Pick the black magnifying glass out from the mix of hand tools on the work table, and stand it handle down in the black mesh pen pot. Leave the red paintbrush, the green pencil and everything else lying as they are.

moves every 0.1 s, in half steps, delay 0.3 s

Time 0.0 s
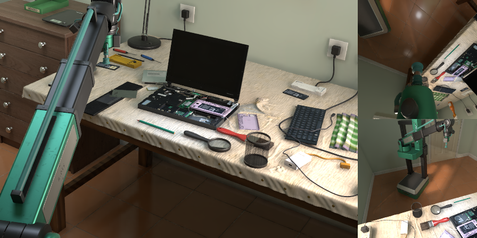C528 R455674663500600500479500598040e451635640

hold
R506504501
R515512506
R532524514500498500500
R551536522500496500500
R568546529500492500500
R581554534500488500500
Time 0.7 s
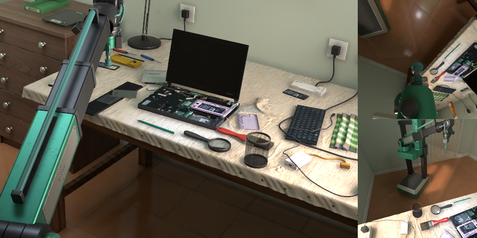C528 R457676664500600500479500598040e452636641

R583554535500484500500
R586554537500480500500
R586552537500476500500
R586552537500474500500
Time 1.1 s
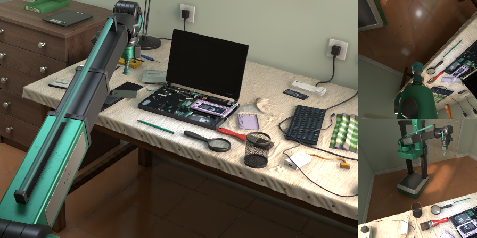C528 R472686670500600500472500596040e464644646

R586550537502472500500
R588552537502470500500
R588552537500470498500
R588552537500470498500
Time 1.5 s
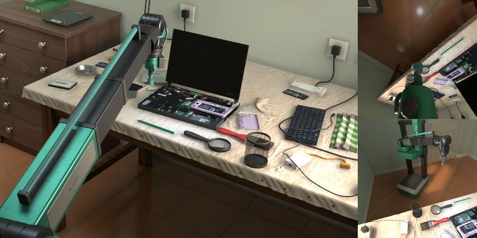C528 R490698678499600500456500590040e481654654

R586552537500472500500
R588554537500472500500
R586552537500474500500
R583554535500476500500
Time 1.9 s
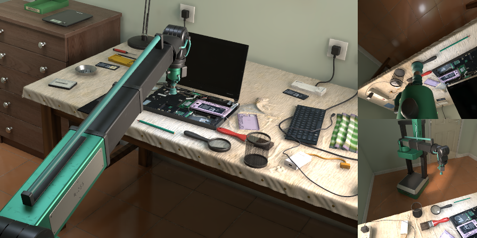C528 R509709686500600500437500578040e497663662

R583558535500478500500
R581560534502480500500
R579562532502486500500
R575568533500490498500
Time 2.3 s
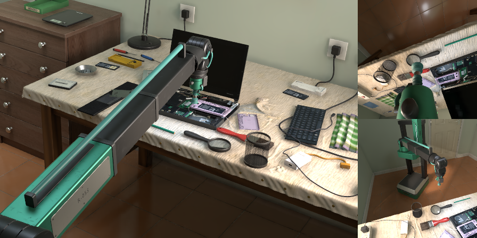C528 R527721694499600500423500564040e515674671

R566570530500494498500
R549568522
R530554512
R517546506500500500500
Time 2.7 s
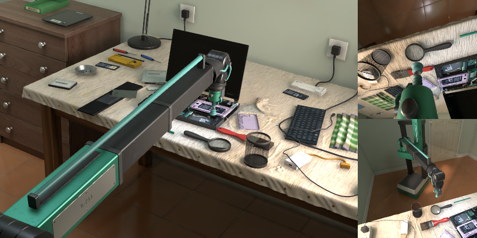C528 R544735701500600500417500556040e530686678

R508530503
R502514502
R500504500
hold
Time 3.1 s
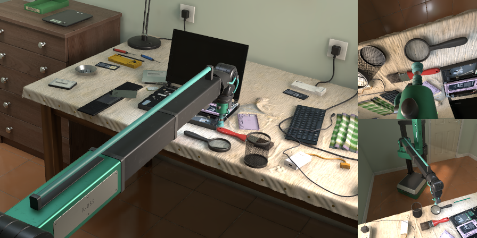C528 R549746704500600500417500556040e537697682

hold
R500502500
R500512498
R500526498500500500460
R502546498
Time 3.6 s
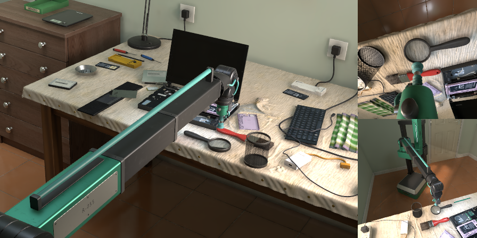C528 R550747704500600500417500556040e537699682

R502562498
R500558498
R500546498
R500530498
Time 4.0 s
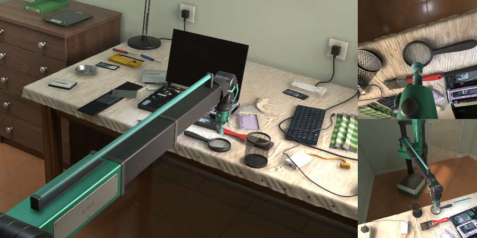C528 R550754704500600500417500556000e537704682

R500520500
R500510500
hold
hold
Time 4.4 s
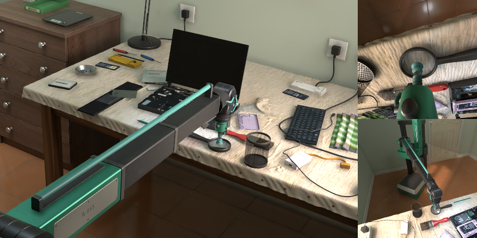C528 R550763703500600500417500556000e538713682

R500492500
R502478500
R504452497498500498500
R507430495495500495500
R513412490492500487500
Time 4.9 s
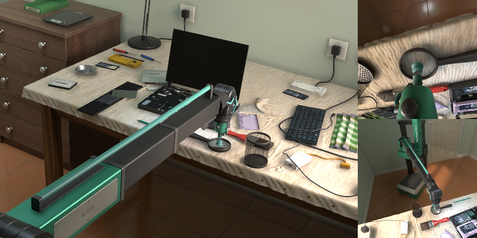C528 R550763703500600500417500556000e538713681

R522400483487500479500
R529396478482500474500
R535400475480500472500
R541404470480500470500
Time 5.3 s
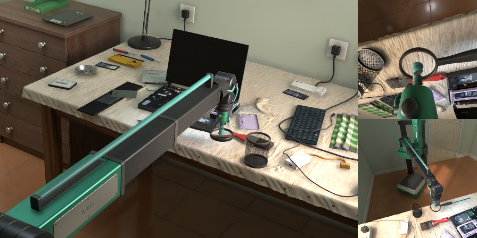C528 R551750702505600497417506556000e537702682

R542412468480500468500
R544422466480500468500
R546428466480500468500
R550436463480500468500
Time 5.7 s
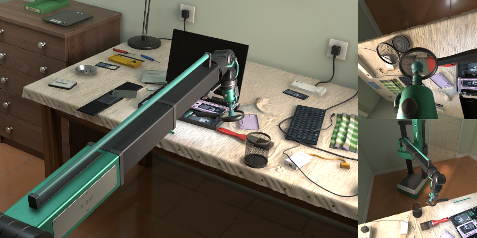C528 R559729697524596484421529553000e535684683

R550444463478500469500
R552452463478500469500
R553456461480500468500
R555462458480500468500
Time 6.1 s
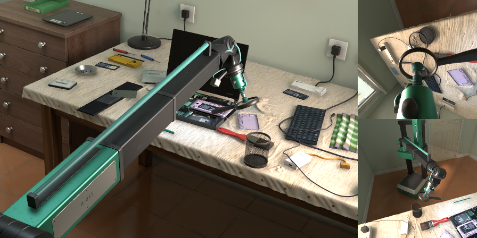C528 R569713690545584470431554547000e535675682

R553472459480500468500
R550484463480498472500
R542496468485498476500
R533506475490500483500
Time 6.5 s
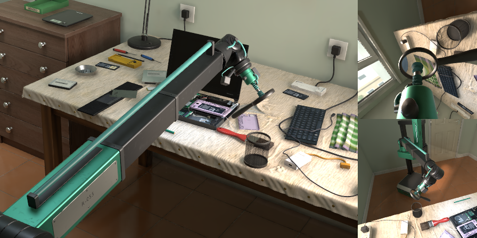C528 R580704681563566459445575537000e537675680

R522512483492500489500
R513510488
R505506495
hold
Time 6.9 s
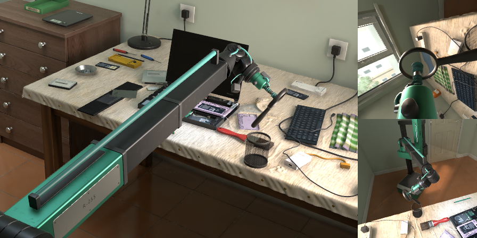C528 R589703675573549452460587528000e541681676

hold
hold
hold
R498510500
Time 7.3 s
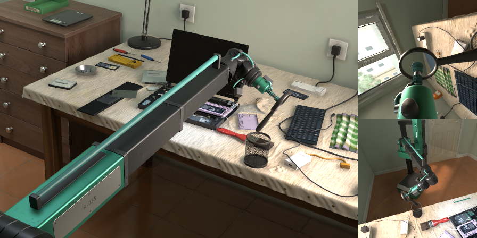C528 R591704673574546452462589526000e542684675

R496522501
R494542501
R490560503502502498500
R489572506
R489572506
R490566503
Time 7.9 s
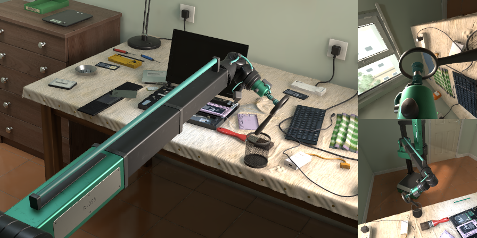C528 R590709673574546451462589526000e541688675

R492554503
R494540503
R496528503
R496520501
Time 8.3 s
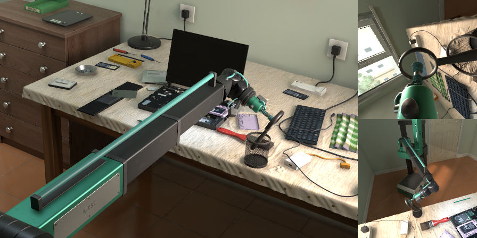C528 R588724674574546451463589527000e539702676

R498514500
R498506500
hold
hold
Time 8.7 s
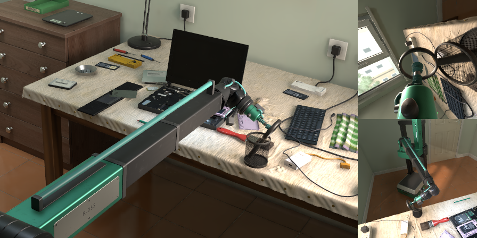C528 R587731675574546451463589527000e538708677

hold
R500500500500500500530
hold
hold
hold
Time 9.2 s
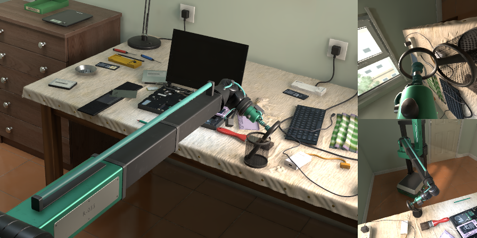C528 R587732675574546451463589527000e538709677

hold
hold
R498498502
R493494505
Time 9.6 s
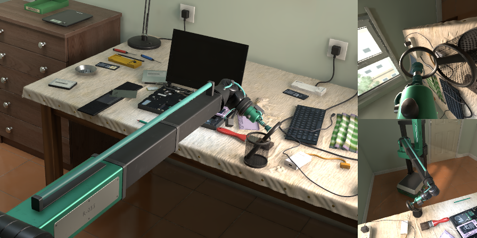C528 R586732675574546451463589527040e538709677

R483488510
R474480518
R463468525
R456456530
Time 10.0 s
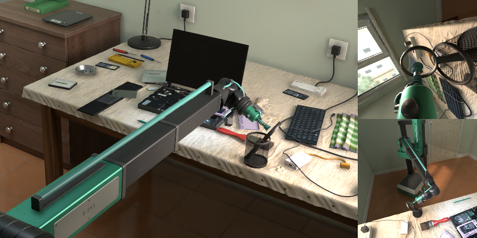C528 R585731676574546451463589527040e538708677

R454450530
R455446528
R468454520
R479468513
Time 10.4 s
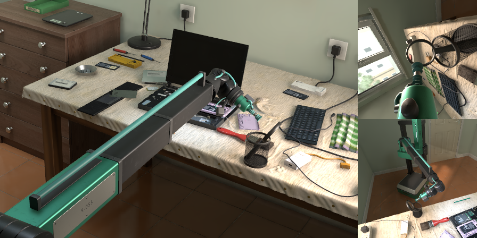C528 R577724681574546451463589527040e531703682

R489480508
hold
hold
hold
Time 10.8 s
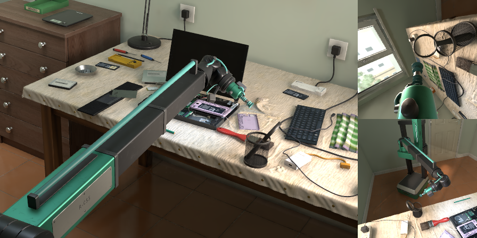C528 R571715685574546451463589527040e525694686

hold
hold
hold
hold
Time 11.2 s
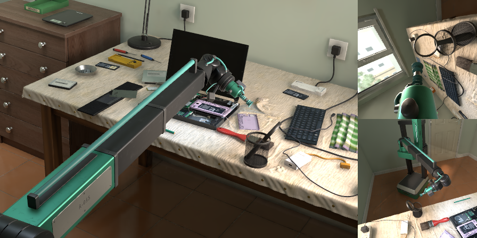C528 R571715685574546451463589527040e524693686

hold
hold
hold
hold
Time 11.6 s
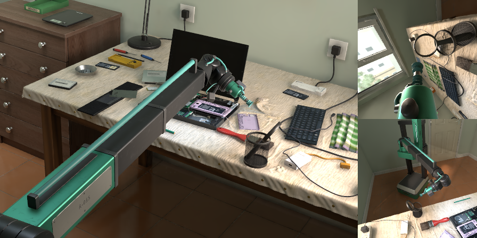C528 R571715685574546451463589527040e524693686

done
